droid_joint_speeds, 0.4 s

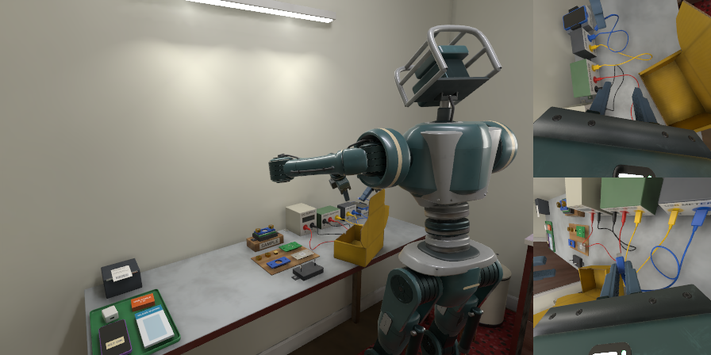R joints 59 32 -65 70 -77 69 -9, 545 -93 164, -3 68 -74, 54 -61 -58, 12. L joints 77 48 -87 118 -111 56 -28, 449 75 229, 30 -45 -84, -92 10 -38, 39. Torso joints 494. Base. Camera -684 793 629, 93 -29 -23, -30 -95 -4

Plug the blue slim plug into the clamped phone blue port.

[-0.02, 0.19, -0.22, -0.03, -0.78, -0.61, 0.36, 1.00, -0.24, 0.07, -0.03, 0.21, -0.30, 0.25, 1.09, 0.69, 0.000, 0.000, 0.000, 0.000]
